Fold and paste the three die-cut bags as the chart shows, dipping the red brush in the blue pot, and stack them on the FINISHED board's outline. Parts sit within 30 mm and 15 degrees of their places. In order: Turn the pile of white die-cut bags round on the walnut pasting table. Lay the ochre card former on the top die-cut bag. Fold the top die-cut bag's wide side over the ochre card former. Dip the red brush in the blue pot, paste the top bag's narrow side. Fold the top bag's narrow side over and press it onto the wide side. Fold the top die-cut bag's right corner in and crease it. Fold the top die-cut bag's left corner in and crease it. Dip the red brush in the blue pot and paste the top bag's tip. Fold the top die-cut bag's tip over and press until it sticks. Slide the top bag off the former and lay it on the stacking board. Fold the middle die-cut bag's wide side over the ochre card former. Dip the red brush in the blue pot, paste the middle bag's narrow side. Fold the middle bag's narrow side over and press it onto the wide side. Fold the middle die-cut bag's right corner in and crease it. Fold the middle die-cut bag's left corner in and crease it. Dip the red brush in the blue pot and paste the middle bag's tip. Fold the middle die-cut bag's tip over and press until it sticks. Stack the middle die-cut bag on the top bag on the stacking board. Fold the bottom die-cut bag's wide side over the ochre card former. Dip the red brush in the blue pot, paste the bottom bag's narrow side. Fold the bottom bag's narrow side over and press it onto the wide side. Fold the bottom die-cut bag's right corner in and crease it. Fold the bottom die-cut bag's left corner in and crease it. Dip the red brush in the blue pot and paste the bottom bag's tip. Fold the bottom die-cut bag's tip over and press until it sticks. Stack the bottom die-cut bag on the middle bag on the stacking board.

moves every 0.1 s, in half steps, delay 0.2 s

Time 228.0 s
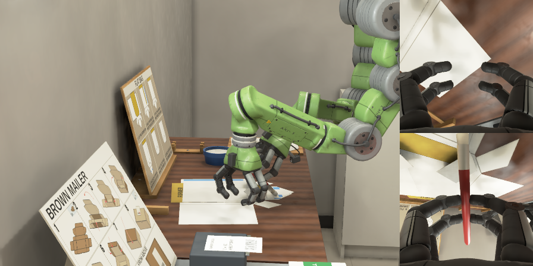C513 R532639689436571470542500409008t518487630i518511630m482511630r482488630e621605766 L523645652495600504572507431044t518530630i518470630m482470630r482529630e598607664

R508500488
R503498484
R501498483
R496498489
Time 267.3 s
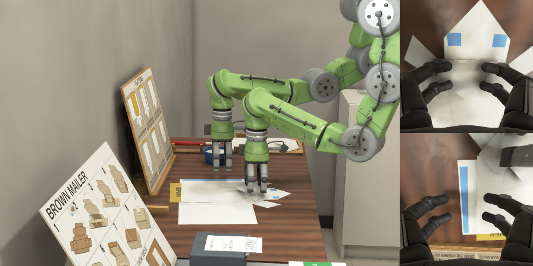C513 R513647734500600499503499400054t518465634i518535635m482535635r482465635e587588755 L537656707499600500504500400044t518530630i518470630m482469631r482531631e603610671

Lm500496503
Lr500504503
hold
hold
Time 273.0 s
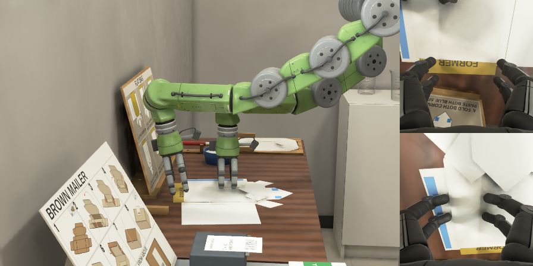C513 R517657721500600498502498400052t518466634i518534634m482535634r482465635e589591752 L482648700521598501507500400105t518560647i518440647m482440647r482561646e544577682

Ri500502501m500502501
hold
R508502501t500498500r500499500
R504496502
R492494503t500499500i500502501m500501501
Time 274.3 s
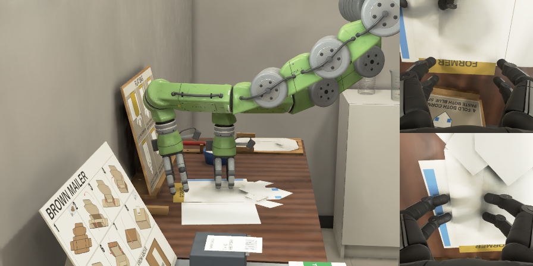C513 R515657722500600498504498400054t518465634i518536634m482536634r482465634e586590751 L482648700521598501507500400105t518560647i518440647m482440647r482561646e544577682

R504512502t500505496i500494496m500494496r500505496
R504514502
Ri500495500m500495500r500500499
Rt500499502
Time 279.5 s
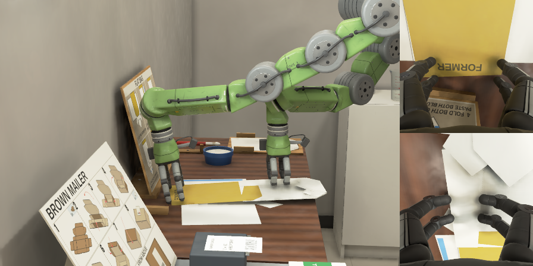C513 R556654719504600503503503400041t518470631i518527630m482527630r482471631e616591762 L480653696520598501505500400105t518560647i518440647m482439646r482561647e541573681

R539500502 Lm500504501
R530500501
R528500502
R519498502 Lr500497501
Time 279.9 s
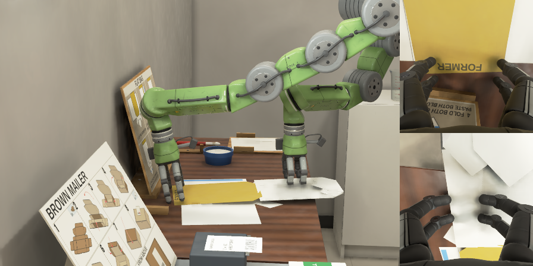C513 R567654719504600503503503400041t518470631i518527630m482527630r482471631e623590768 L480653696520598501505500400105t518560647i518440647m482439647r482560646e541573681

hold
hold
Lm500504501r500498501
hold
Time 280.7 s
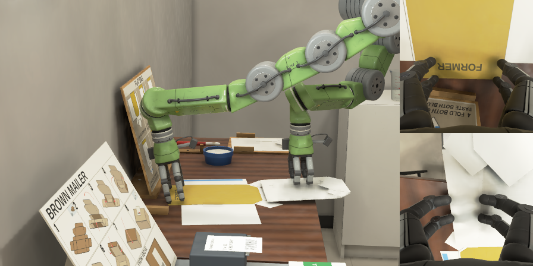C513 R571654720504600503504503400041t518470631i518527630m482527630r482471631e625589769 L480653697520598501505500400105t518560647i518440647m482439647r482560647e541573681

Re500532500
R500500500500500500500e498534499 Le498496499
R499498502e498538499 Lt500497500i500502499m500505500r500496500
R493496510 Lt500491500i500508500m500509500r500491500
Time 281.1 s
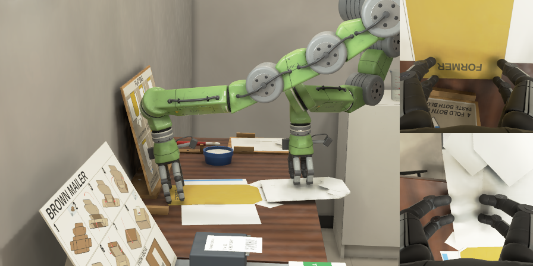C513 R571654720504600503504503400041t518470631i518527630m482527630r482471631e625593769 L480653697520598501505500400105t518560647i518440647m482439647r482560647e541573681

R487494523 L508502497t500489500i500511500m500512500r500488500
R478490538 L507490499t500491500i500512500m500513500r500487500
R473490551499502502500 L511478494500500500500t500494500i500511497m500513499r500487498
R476492557 L527476475502496505500i500512492m500513492r500488492
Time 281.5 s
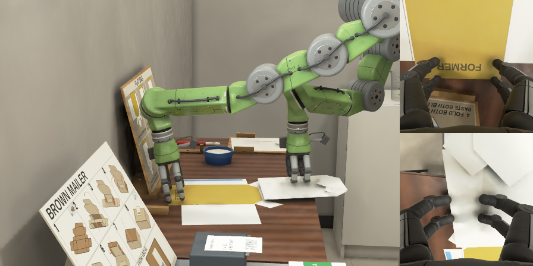C513 R569653723504600503504502400041t518470631i518527630m482527630r482471631e626598769 L480653696520598501505500400087t518551647i518448647m482446646r482553646e541574681

R485496563502502501500 L549486454502490510500t500496500i500513487m500513488r500487487
R486498570502502501500 L563490438502486514500t500494496i500512487m500513487r500488487
R485500581 L571490431502484516500t500492492i500504493m500504493r500496493
R483500591501502503500 L577490423499482517500t500491489i500503496m500503496r500497496
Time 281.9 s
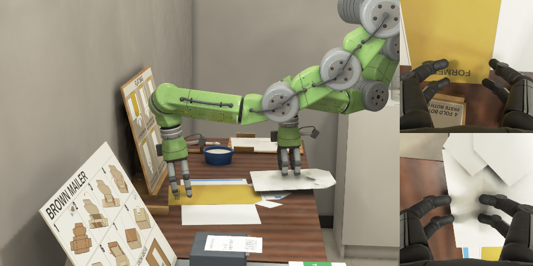C513 R563652736504600502502502400041t518470631i518527630m482527630r482471631e629598770 L486649690515599503510501400064t518545647i518465636m482465637r482535636e551585677

R483502596 L577490421499482517500t500489489i500500499m500500499r500500499
R482502597504504502500 L578490423499482517500t500487497i500511496m500511496r500489496
R483500596504504502500 L578490423499482517500t500502501i500501500m500501500r500499500
R484498594 L577490423499482517500t500502497m500499500
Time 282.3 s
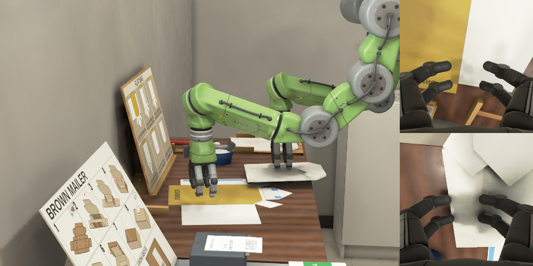C513 R560652753503600501501501400041t518470631i518527630m482527630r482471631e633598767 L500647676502600504520504402048t518534635i518469631m482469631r482531631e574600669

R488496595501502503500 L577490421496482518500t500501495
R494494596 L567492434495486515500t500498497
R500490597502502501500 L538496464497492507500t500499499i500499500
R504488598502504501500
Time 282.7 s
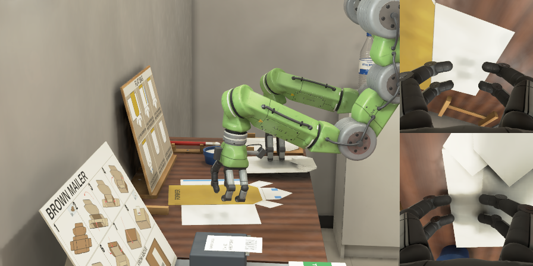C513 R557652775502600501499501400041t518470631i518527630m482527630r482471631e631599763 L517645658486599503533507406044t518531631i518471631m482470631r482529631e596607665

R504488598
R507490597504502502500 L500500500
R507492597504502502500
R509494596502502501500
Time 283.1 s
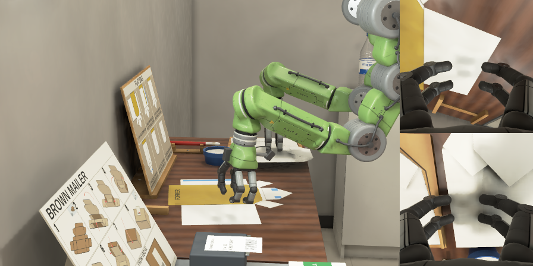C513 R557649796502600501497501400041t518470631i518527630m482527630r482471631e625600762 L520645655485599502535507407044t518530631i518470631m482470631r482529631e601608665

R511496597502504501500
R507498597
R500500597
R494500596502502501500
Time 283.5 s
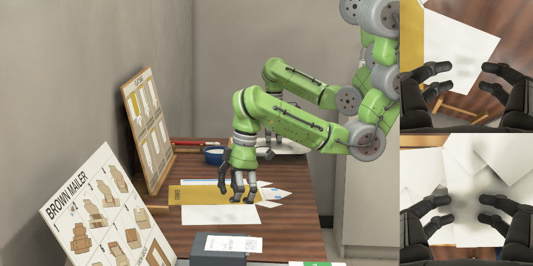C513 R559649817501600501495501400041t518470631i518527630m482527630r482471631e617601766 L520645655485599501535507407044t518530631i518470631m482470631r482529631e601608665

R486500595502504501500
R479500589
R483502576502502501500
R491504559
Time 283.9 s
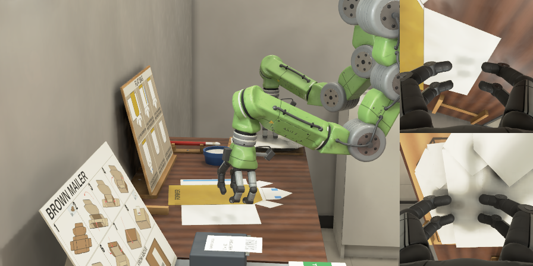C513 R557649837501600501493501400041t518470631i518527630m482527630r482471631e608600778 L520645655485599501535507407044t518530631i518470631m482470631r482529631e601608665

R494504543
R496504529
R499510513
R501512503500502500500
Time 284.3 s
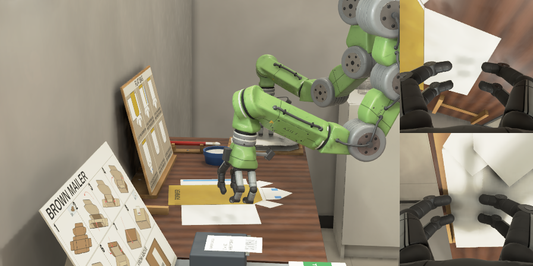C513 R555651849500600501492501400041t518470631i518527630m482527630r482471631e602598788 L520645655485599501535507407044t518530631i518470631m482470631r482529631e601608665

R501512498
R500508500499500502500
R501506498
R501504498
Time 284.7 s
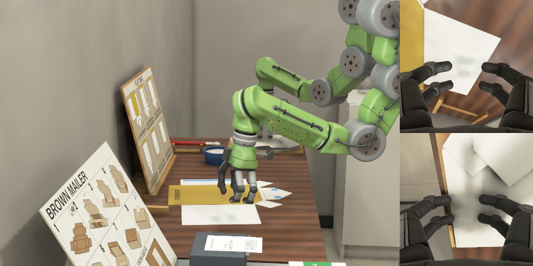C513 R555653850501600500491500400041t518470631i518527630m482527630r482471631e601599789 L520645655485599501535507407044t518530631i518470631m482470631r482529631e601608665

hold
hold
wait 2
L501500498
L499500497
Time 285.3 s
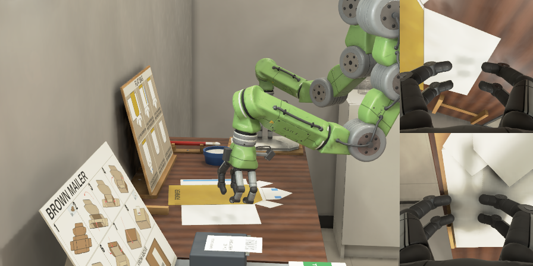C513 R555654850500600500492500400041t518470631i518527630m482527630r482471631e601599789 L520645655485599501535507407044t518530631i518470631m482470631r482529631e601608665

hold
R503500499 L501500498
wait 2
Ri500493498
Rt500503499i500497499m500497499r500505499
Rt500501499i500501500m500501500r500501499
Rt500500499i500504501m500504501r500499500
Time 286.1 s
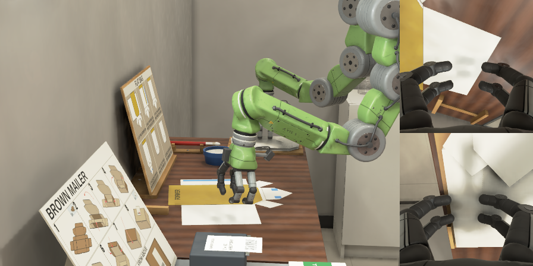C513 R555654850500600500492500400041t518470631i518527630m482527630r482471631e601599789 L519645655485599501535507407044t518530631i518470631m482470631r482529631e601608665

Ri500504501m500504501
Ri500504501m500505501r500498500
Rt500499500i500505501
Rm500505502
Ri500506502m500506502r500497501
Rr500496501
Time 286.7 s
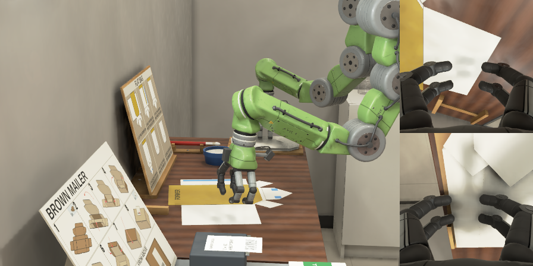C513 R555654850500600500492500400041t518470630i518528629m482528629r482471630e601599789 L519645655485599501535507407044t518530631i518470631m482470631r482529631e601608665

Rt500498500i500506502m500507502
Rr500499500
Rm500503501r500501500
Rt500501500m500502501
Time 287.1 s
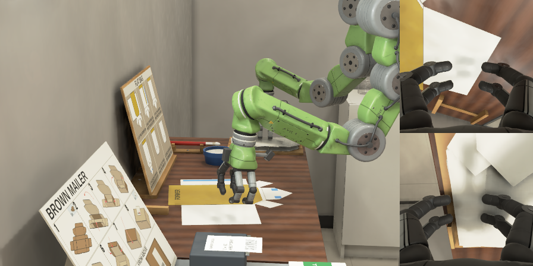C513 R555654850500600500492500400047t518469631i518532631m482532631r482468631e601599789 L519645655485599501535507407044t518530631i518470631m482470631r482529631e601608665

Rm500501501
R501498498i500501501
R501496498m500500501
R501494498i500500501
R497492497
R494494495m500499500
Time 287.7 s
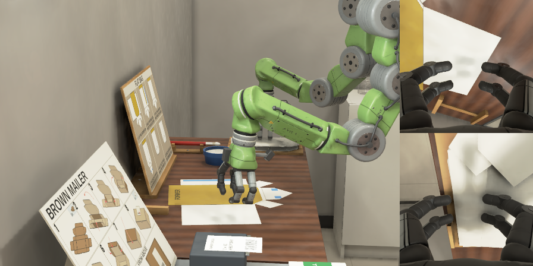C513 R555654850500600500492500400047t518470630i518533631m482533631r482469631e601599789 L519645655485599501535507407044t518530631i518470631m482470631r482529631e601608665

R492496494i500499500m500499500
R492498494
Ri500499500m500499500
Ri500499500m500499500
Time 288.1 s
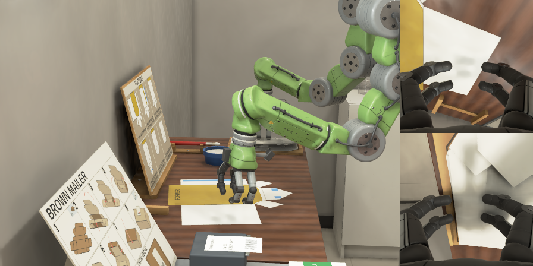C513 R553653850500600500492500400046t518470630i518532631m482532631r482469631e601598789 L519645655485599501535507407044t518530631i518470631m482470631r482529631e601608665

Rm500499500
hold
Ri500499499m500499499
hold
R502496496
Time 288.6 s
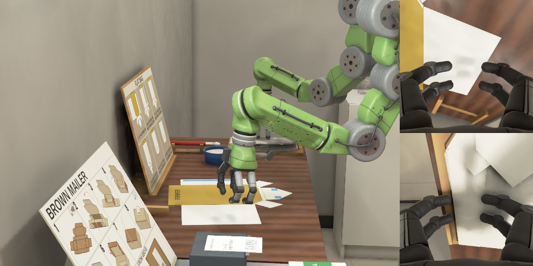C513 R553653849500600500492500400045t518470630i518531631m482531631r482469631e600598789 L519645655485599501535507407044t518530631i518470631m482470631r482529631e601608665

hold
hold
hold
R501498498507500499500
R501496498514500498500i500501500
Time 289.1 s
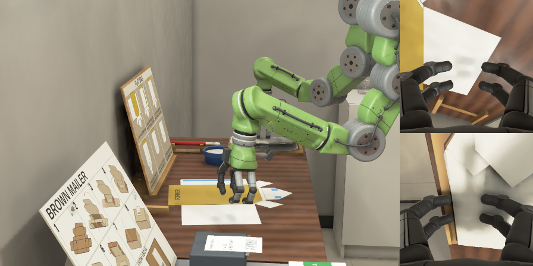C513 R553653849500600500492500400044t518470630i518530630m482530630r482469631e601598789 L519645655485599501535507407044t518530631i518470631m482470631r482529631e601608665

R502494496518500499500
R502496495520500500500
R502498495518500499500
R502498495514500498500
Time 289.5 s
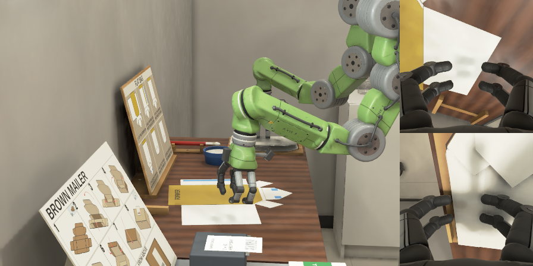C513 R553652849501600508492508401044t518470630i518530630m482530630r482469631e602600786 L519645655485599501535507407044t518530631i518470631m482470631r482529631e601608665

R501498494m500501500
R501500494
R501500492502500501500
R501500492
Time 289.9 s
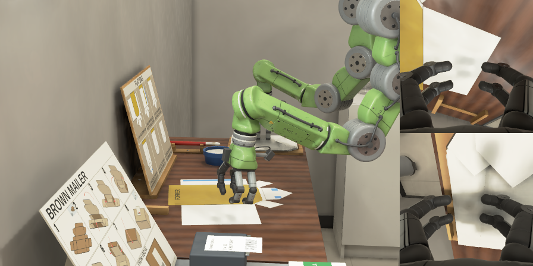C513 R553652848502598518492518402044t518470630i518530630m482530630r482469631e604602781 L519645655485599501535507407044t518530631i518470631m482470631r482529631e601608665

R501498492m500500501
R501498492i500501501m500501501
Ri500502501m500502501
Rm500503501
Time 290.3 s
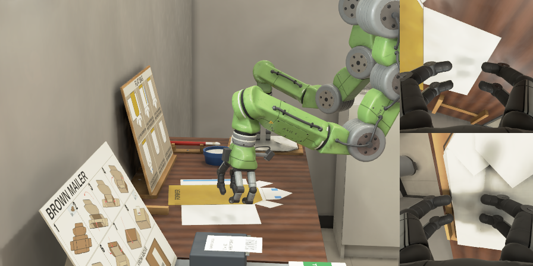C513 R553652847502598519492519402043t518470630i518529630m482529630r482469631e605602780 L519645655485599501535507407044t518530631i518470631m482470631r482529631e601608665

R500500496i500503501m500504501
Ri500504501
Rm500505501
R501498494
R501498492i500505501m500506501
R500498489
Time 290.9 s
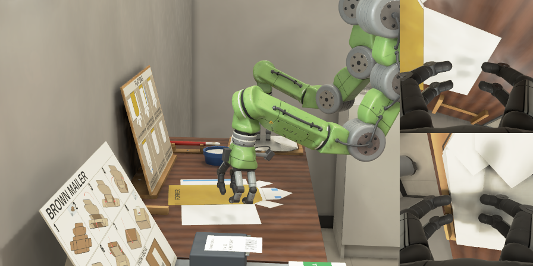C513 R553652847502598519492519402043t518470630i518529630m482528630r482469631e605602780 L519645655485599501535507407044t518530631i518470631m482470631r482529631e601608665

R499500488i500506501m500507501
R500500489
R501498492i500501500m500499500
Ri500498500m500497500
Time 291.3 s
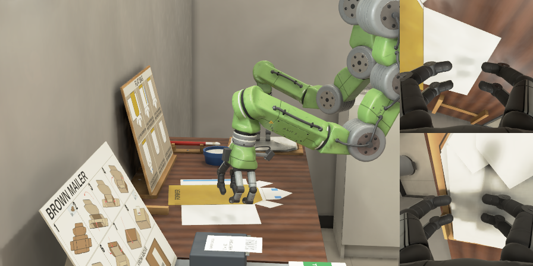C513 R552652845502598519492519402047t518470630i518533631m482533631r482469631e605602779 L519645655485599501535507407044t518530631i518470631m482470631r482529631e601608665

R502500496
hold
hold
Ri500499499
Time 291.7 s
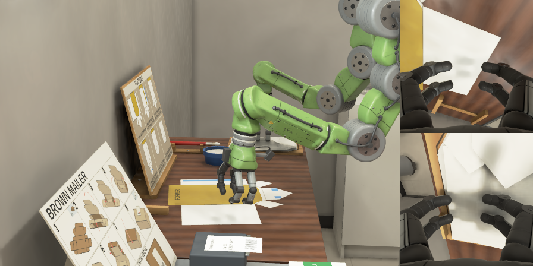C513 R552652844502598519492519402046t518470630i518532631m482531631r482469631e605602779 L519645655485599501535507407044t518530631i518470631m482470631r482529631e601608665

hold
Ri500499500
R503496499t500498500i500501500m500501499r500499499
R503486499493500501500t500495506i500507508m500506507r500494507
R502476501486500502500t500491512i500512515m500512515r500488515
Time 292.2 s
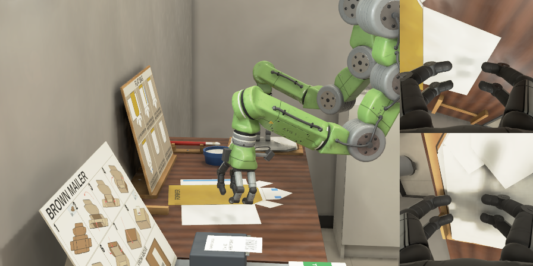C513 R552652844502598519492519402045t518470630i518531630m482531631r482469631e605602779 L519645655485599501535507407044t518530631i518470631m482470631r482529631e601608665

R502470501477500503500t500484515i500514514m500514514r500486514
R501468494471500502500t500481510i500516508m500516508r500484508
R493468471478488501500t500481504i500517503m500516503r500483503
R482474442491472500500t500482500i500518501m500518501r500482501
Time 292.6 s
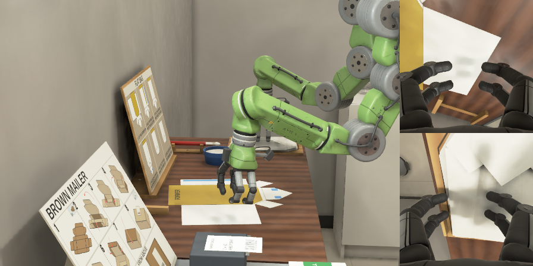C513 R553648844500600509492509401068t518459643i518543644m482544644r482457644e604600782 L519645655485599501535507407044t518530631i518470631m482470631r482529631e601608665

R479480425498464499500t500486499i500515500m500515500r500485500
R482482419500462500500
R483486420500462500500
R486490419498460499500
